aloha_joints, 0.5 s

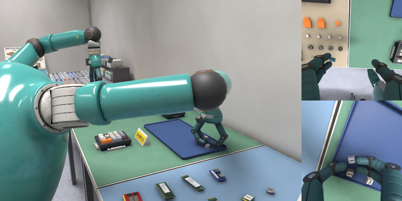R joints 105 86 -77 94 98 -83 -60, 541 -365 12, -1 0 -100, -4 100 0, 19, tips 0 -19 130, 12 17 131, -12 17 131. L joints 130 75 -73 108 -69 99 -49, 473 186 171, 0 0 -100, -41 -91 0, 97, tips 0 58 145, 12 -57 146, -12 -57 147. Torso joints 343. Base. Camera -238 -799 417, 71 65 -26, 67 -74 -3
[2.261, 1.306, -1.276, 1.893, -1.202, 1.722, -0.860, 0.77, 0.000, 0.058, 0.145, 0.012, -0.057, 0.146, -0.012, -0.057, 0.147, 1.836, 1.497, -1.340, 1.641, 1.709, -1.452, -1.047, 0.15, 0.000, -0.019, 0.130, 0.012, 0.017, 0.131, -0.012, 0.017, 0.131, 0.343, 0.000, 0.000, 0.000]

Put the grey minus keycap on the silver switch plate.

[2.261, 1.306, -1.276, 1.893, -1.202, 1.722, -0.860, 0.78, 0.000, 0.058, 0.146, 0.012, -0.057, 0.146, -0.012, -0.057, 0.147, 1.832, 1.497, -1.341, 1.644, 1.706, -1.447, -1.044, 0.05, 0.000, -0.013, 0.130, 0.012, 0.010, 0.131, -0.012, 0.011, 0.131, 0.343, 0.000, 0.000, 0.000]
